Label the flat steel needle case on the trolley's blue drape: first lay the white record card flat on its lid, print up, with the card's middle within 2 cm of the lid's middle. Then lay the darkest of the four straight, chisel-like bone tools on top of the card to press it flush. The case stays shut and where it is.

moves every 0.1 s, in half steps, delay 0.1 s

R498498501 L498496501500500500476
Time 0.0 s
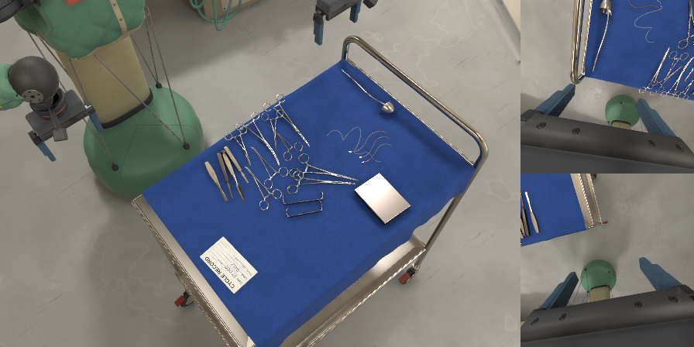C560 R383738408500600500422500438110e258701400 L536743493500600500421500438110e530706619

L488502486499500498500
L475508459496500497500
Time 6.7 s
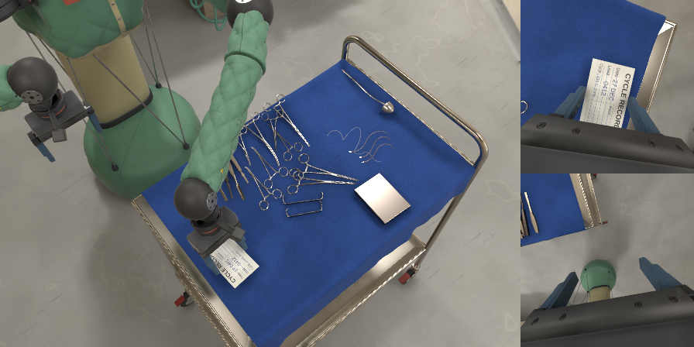C560 R383738407500600500421500438110e258700400 L468783355524594475427500432076e481719493

L532484515
hold
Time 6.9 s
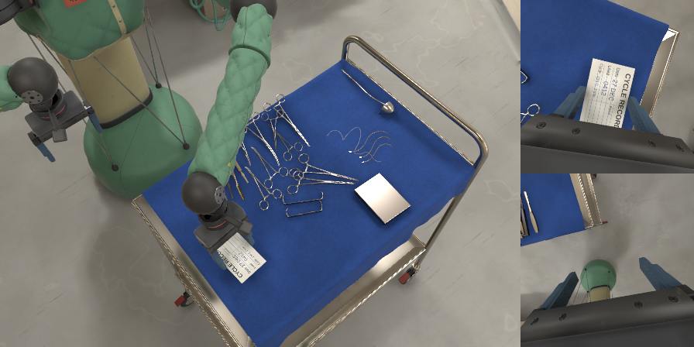C560 R383738407500600500421500438110e259701400 L473780357524594475427500431076e483717495

hold
hold
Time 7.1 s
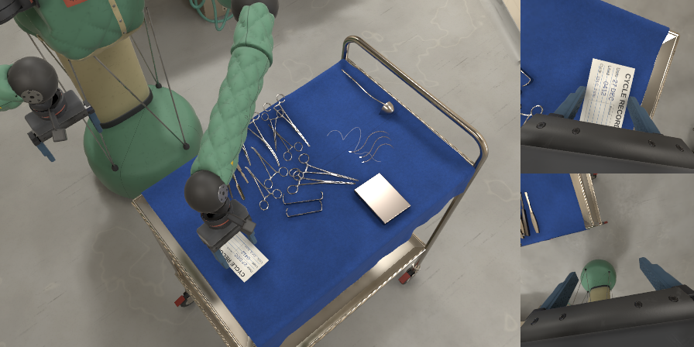C560 R383738407500600500421500438110e258701400 L473780357523594475427500432076e484717496

L528496515500502500500
L559496529500504500500
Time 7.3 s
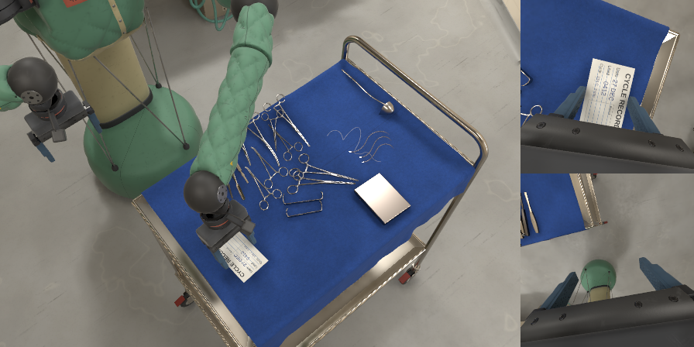C560 R383738407500600500421500438110e258701400 L473780357524594475427500432076e484717495

L586496542500504500500e534516528
L592496546500504500500e535514530
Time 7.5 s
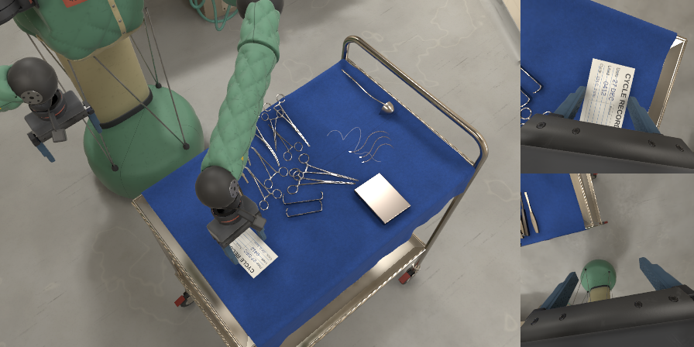C560 R383738407500600500422500438110e259701400 L481780360523594475426500433076e487717499

L598492545498504501500e536512531
L596494544498506501500e533514530
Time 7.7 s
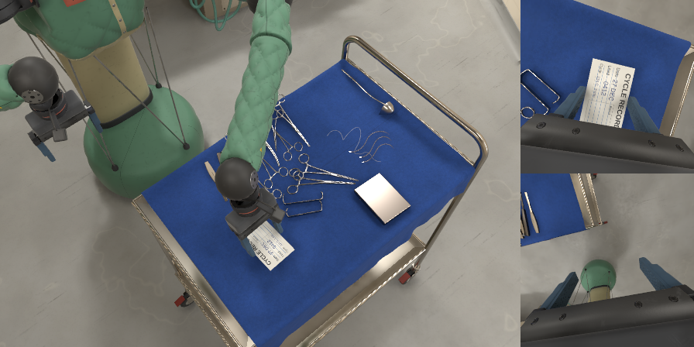C560 R383738408500600500421500438110e259701400 L491780364523594475425500434076e493717504

L597494546e530516530
L597496546500504500500e527520527
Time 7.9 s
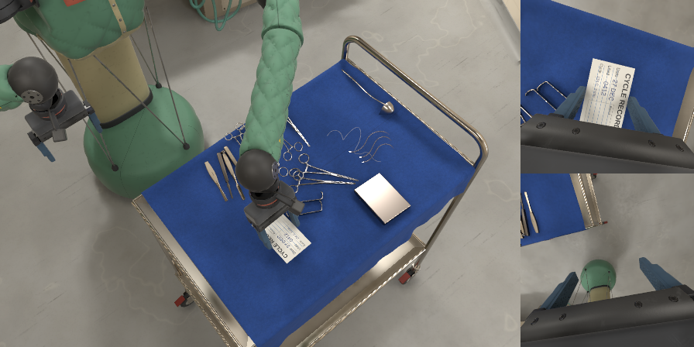C560 R383738407500600500421500438110e258701400 L501780368522594474424500435076e498717509

L599496547500504500500e525518528
L599494547500506500500e523518529
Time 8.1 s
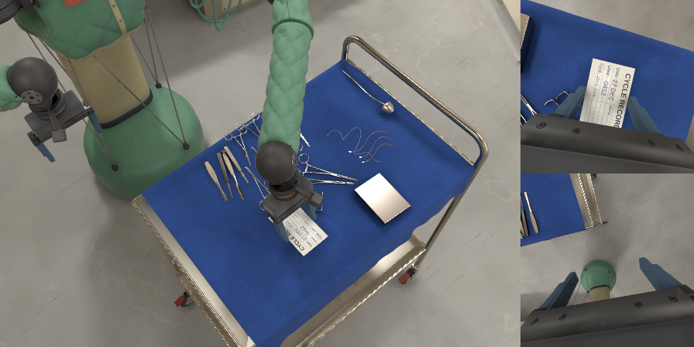C560 R383738407500600500421500438110e258701400 L511780373522594474423500436076e502717514

L599494547e520516526
L599494547500504500500
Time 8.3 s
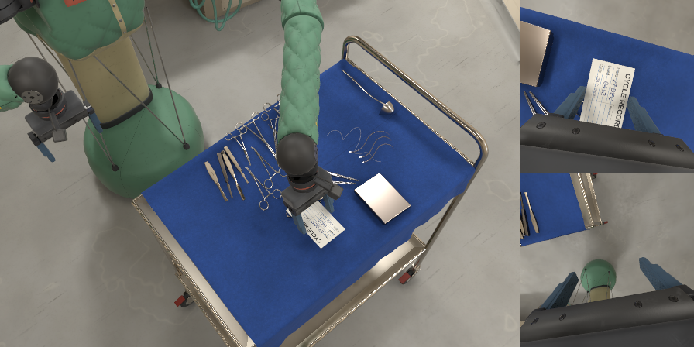C560 R383738407500600500422500438110e258701400 L522779377521594473421500438076e506718519

L597494546499504498500
L599494547499506498500
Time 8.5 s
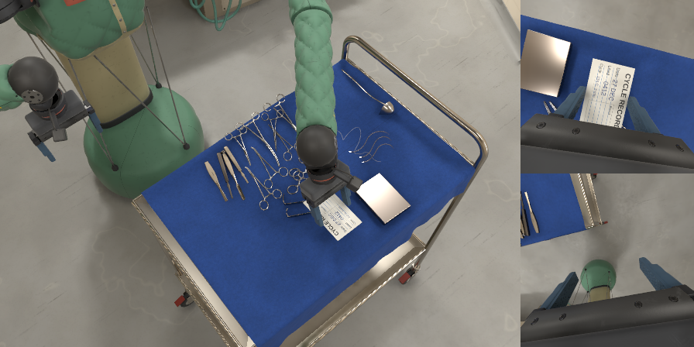C560 R383738408500600500422500438110e258701400 L532779382521594473421500439076e509718523

L596496544500506500500e507516510
L597498546500504500500
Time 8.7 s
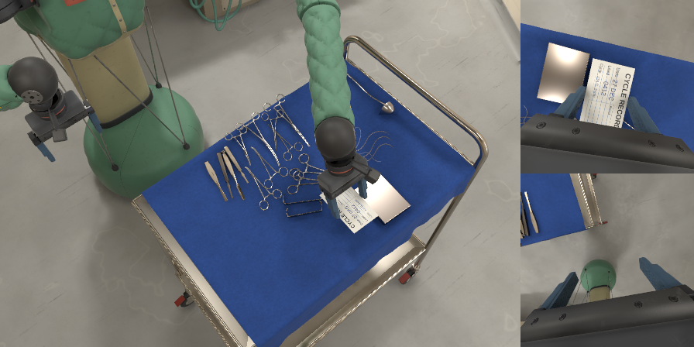C560 R383738407500600500422500438110e258701400 L542779386520594472419500441076e512720527

L585502540
L574510537500502500500
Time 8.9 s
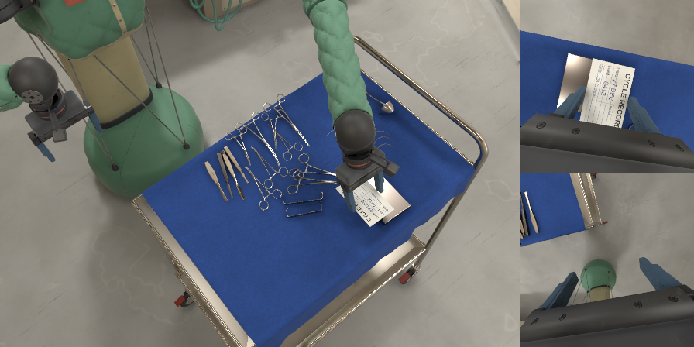C560 R383738407500600500421500438110e258701400 L552779390520594472419500442076e514720530

L551522526
L531528518
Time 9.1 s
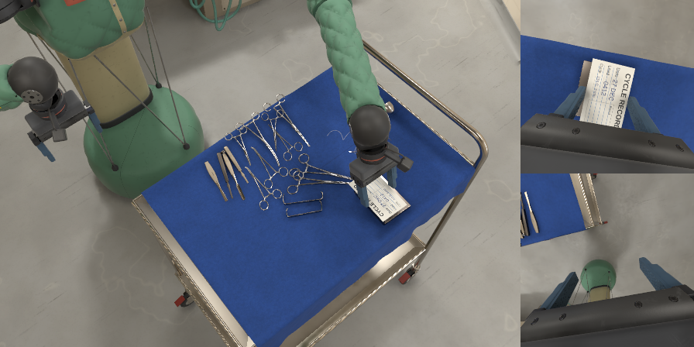C560 R383738407500600500421500438110e258701400 L559781393519594472418500443076e515722532

L513526509
L504520504
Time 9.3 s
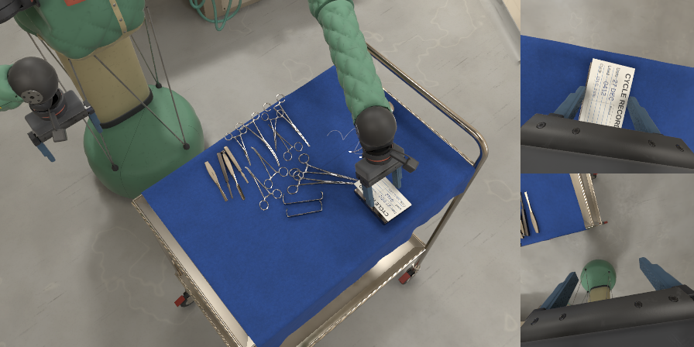C560 R383738407500600500421500438110e258701400 L562784395519594472418500443076e516724533

L499510503
L500502504500500500511
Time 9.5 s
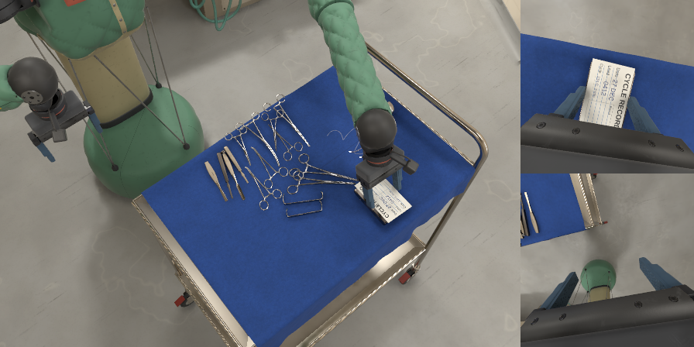C560 R383738407500600500422500438110e258701400 L562787395520594472418500443076e516725533

L500496504
hold
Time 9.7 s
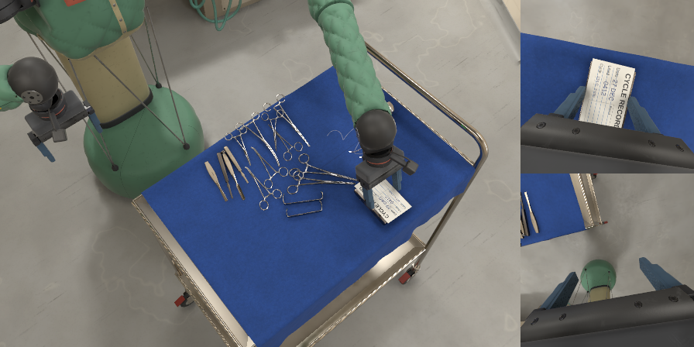C560 R383738407500600500422500438110e258701400 L562787395519594472418500443076e516726533

hold
hold
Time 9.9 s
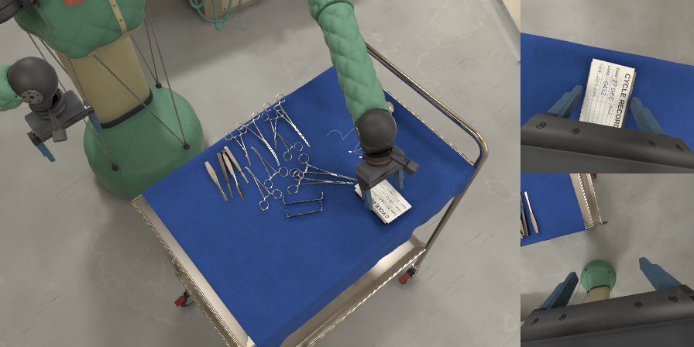C560 R383738407500600500421500438110e258701400 L562787395519594472418500443087e516726533

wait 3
L497496504
hold
hold
